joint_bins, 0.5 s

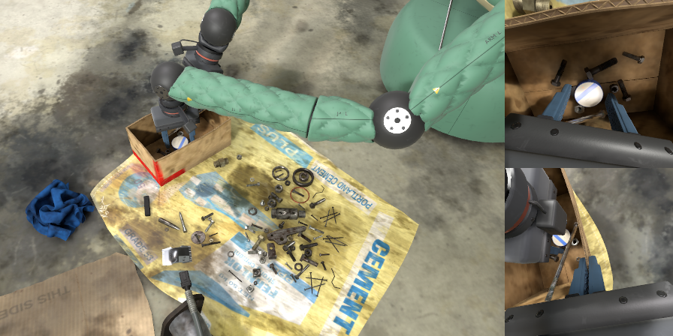R joints 58 26 -81 87 43 -60 43, 867 -2 92, 43 19 -88, 39 -92 -1, 3. L joints 48 13 -53 60 43 -88 130, 913 84 27, 0 0 -100, 99 11 0, 56. Torso joints 76. Camera 923 833 889, -17 -57 -80, -97 23 4

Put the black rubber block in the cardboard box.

128 128 128 128 128 128 128 1 136 136 134 150 134 105 128 130 128
